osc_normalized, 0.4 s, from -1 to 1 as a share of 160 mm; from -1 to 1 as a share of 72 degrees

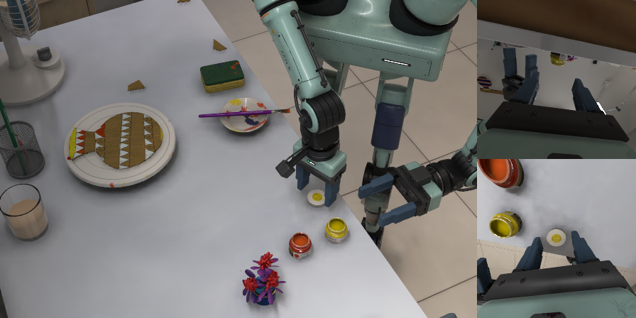R 447 19 784, 0 0 -100, -35 -94 0, 58. L 459 139 800, 71 -71 0, 71 71 0, 66. Camera 1338 224 1910, -61 -26 -75, -35 94 -3

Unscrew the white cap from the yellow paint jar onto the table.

[-0.173, -0.067, 0.366, 0.000, 0.000, 0.000, -0.22, 0.000, 0.000, 0.000, 0.000, 0.000, 0.000, -0.40]
